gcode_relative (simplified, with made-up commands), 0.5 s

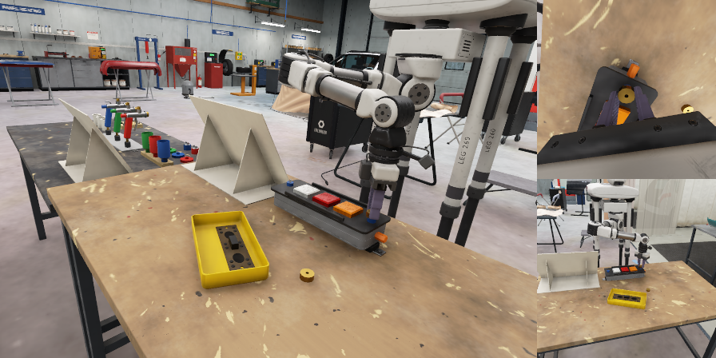R 599 140 96, 0 0 -100, 77 64 0, 27. Base. Camera 1223 463 407, -63 -69 -36, -75 65 6

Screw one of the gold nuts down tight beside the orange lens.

G91 G1 X0.0 Y-0.2 Z-0.3 A0.2 B-0.1 C-62.3 S21.5
